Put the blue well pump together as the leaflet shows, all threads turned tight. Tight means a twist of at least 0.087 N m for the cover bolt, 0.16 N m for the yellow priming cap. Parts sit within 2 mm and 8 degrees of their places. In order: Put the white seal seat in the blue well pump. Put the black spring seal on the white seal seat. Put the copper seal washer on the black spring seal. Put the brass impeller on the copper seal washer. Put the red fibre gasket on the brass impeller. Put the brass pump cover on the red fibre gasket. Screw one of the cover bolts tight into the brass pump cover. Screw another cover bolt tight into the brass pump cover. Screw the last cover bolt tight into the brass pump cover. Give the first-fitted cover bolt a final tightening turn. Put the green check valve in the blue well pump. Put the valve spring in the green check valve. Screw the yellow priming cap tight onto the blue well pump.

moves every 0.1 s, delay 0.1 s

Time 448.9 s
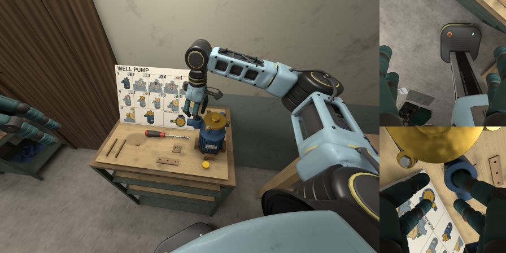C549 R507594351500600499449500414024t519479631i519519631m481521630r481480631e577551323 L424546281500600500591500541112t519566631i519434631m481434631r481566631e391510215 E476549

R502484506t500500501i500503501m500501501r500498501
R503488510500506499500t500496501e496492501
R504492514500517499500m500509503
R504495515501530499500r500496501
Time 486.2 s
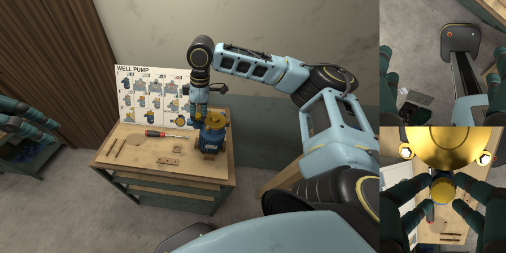C549 R508590344500600500506500400023t519480631i519520631m481520631r481480631e580547321 L424546281500600500591500541112t519566631i519434631m481434631r481566631e391510214 E476549

R501500498500426500500
R500500498500445500500
hold
R500499499500486501500
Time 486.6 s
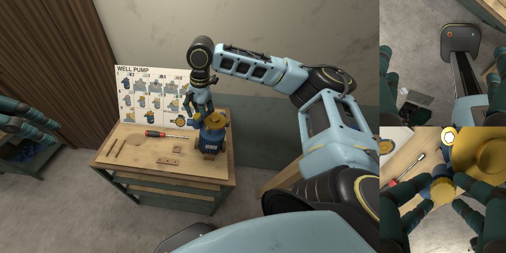C549 R508590344501600500578500437023t519480631i519520631m481520631r481480631e580548321 L424546281500600500591500541112t519566631i519434631m481434631r481566631e391510214 E476549

hold
hold
hold
R501500499
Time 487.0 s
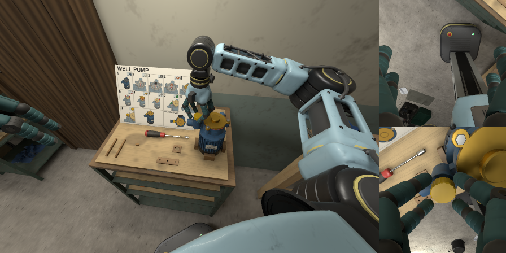C549 R508590344500600500582500443023t519480631i519520631m481520631r481480631e580548321 L424546281500600500591500541112t519566631i519434631m481434631r481566631e391510214 E476549

Rt500505500i500495500m500495500r500505500
hold
Rt500505500i500495500r500505500
Rt500505500i500495500m500495500r500505500
Rt500505500i500495500r500505500
